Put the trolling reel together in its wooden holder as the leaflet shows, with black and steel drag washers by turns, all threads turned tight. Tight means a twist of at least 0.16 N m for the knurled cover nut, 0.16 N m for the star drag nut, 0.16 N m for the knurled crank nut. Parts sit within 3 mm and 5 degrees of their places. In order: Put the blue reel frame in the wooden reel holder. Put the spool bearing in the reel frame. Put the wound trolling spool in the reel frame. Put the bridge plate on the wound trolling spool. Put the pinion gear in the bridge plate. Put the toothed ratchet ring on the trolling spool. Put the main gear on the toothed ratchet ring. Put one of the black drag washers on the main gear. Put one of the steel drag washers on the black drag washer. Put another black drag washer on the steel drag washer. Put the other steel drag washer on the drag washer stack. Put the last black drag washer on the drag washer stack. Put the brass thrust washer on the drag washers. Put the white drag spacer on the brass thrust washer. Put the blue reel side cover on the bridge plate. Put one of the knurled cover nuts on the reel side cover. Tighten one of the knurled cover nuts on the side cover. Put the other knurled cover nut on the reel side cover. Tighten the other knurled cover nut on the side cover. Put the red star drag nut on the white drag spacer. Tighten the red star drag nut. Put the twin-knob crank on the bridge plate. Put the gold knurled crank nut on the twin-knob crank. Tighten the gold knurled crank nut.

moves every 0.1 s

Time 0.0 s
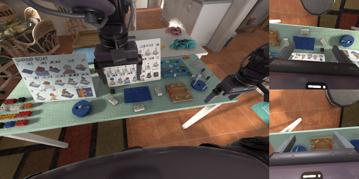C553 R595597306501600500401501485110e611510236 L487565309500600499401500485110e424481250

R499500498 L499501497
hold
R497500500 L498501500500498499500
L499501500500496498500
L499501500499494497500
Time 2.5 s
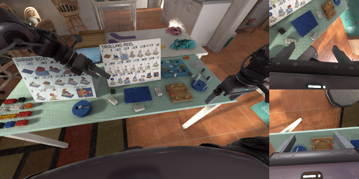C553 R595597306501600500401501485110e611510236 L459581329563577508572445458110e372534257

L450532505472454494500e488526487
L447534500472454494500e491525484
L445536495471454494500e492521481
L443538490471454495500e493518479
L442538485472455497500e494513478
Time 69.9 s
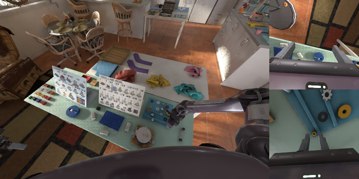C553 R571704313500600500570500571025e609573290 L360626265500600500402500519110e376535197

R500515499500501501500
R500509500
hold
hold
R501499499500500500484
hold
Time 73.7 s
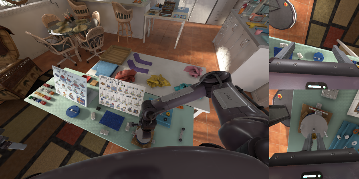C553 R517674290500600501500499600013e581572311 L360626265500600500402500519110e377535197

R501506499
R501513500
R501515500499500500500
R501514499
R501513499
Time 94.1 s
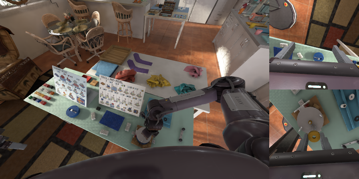C553 R524670288500600500576500565034e591574305 L360626265500600500402500519110e377535197

R501505498
R501505498
R501506499
R501505500
R501503500
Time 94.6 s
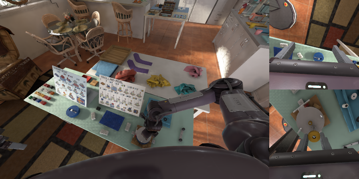C553 R524673288500600500576500565034e590576305 L360626265500600500402500519110e377535197

hold
hold
hold
hold
R501501499
R501504499
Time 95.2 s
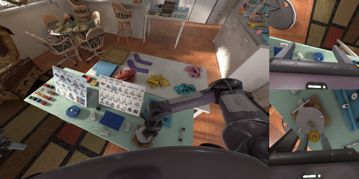C553 R524674288500600500576500565034e590576305 L360626265500600500402500519110e377535197

hold
hold
hold
R501507499
R501515499
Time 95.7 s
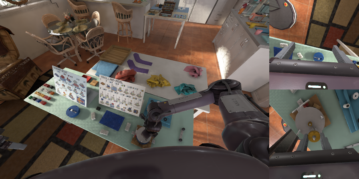C553 R524677287500600500576500565034e590577305 L360626265500600500402500519110e377535197

R501520499
R501522500
R501521499
R501517499
R501512499
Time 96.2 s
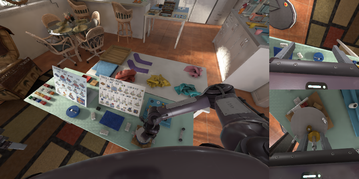C553 R524688288500600500576500565034e588582303 L360626265500600500402500519110e377535197

R501507499500500501511
hold
hold
hold
hold
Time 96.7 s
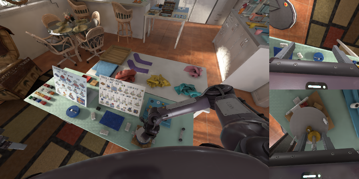C553 R524689288500600500576500565045e588583303 L360626265500600500402500519110e377535197

hold
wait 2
R502491499
R502482499
R501473500
R500467500
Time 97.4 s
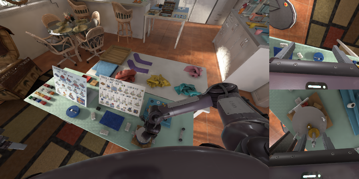C553 R524682288499600500576501565045e590580303 L360626265500600500402500519110e377535197

R501466499e501483507
R502467501500502500496
R506472509500508499500
R512479519500515499500
R523494532500521500500
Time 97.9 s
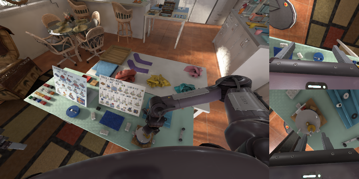C553 R526666292500600500583500556041e595571304 L360626266500600500402500519110e377535197

R533509541500525500500
R540521541500527500500
R544528536500527501500
R547532531500526501500
R548533528500526500500
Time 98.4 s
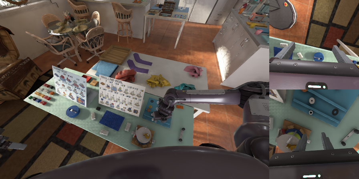C553 R544676311500600500599500514041e608569293 L360626265500600500402500519110e377535197

R548535527501526500500
R545537526501525500500e501508495
R536538521500522500500
R524537516500518500500
R512526508501511500500
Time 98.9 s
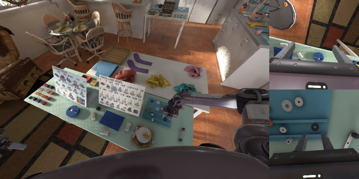C553 R567698326500600499594500466041e607576291 L360626265500600500402500519110e376535197

R504513502
R500504499
hold
hold
hold
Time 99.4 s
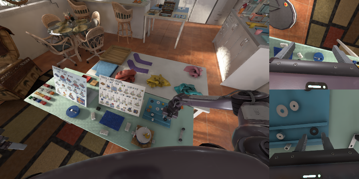C553 R568702326500600500593500463041e606578291 L360626265500600500402500519110e377535197

R501512500
R501523500
R501521499
R501513499
R500506499
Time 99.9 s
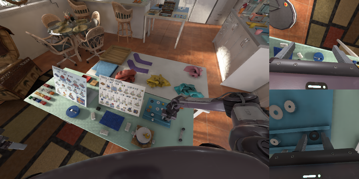C553 R568710326500600500593500463041e602583292 L360626265500600500402500519110e377535197

hold
hold
R501501499500500500484
hold
hold
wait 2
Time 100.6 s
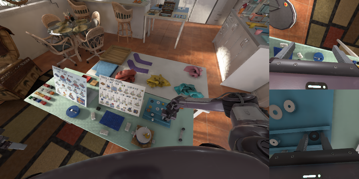C553 R568710327500600500593500463030e602583293 L360626266500600500402500519110e377535197

hold
hold
hold
R501485499
R499469497500499500500
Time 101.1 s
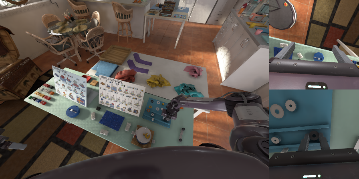C553 R568706326500600500593500463028e603581292 L360626265500600500402500519110e377535197

R492461491500491500500
R481461481500482500500
R466463476500477500500e504484504
R455465473500474500500e495489511
R451465473500473500500e490493514
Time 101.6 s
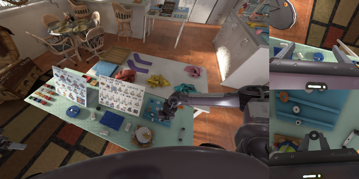C553 R552686315500600501600500500028e608572292 L360626265500600500402500519110e376535197

R452465472499474500500e486496516
R457464468499474500500e484495517
R463463462500474500500
R469464457500475500500
R474467456500476500500
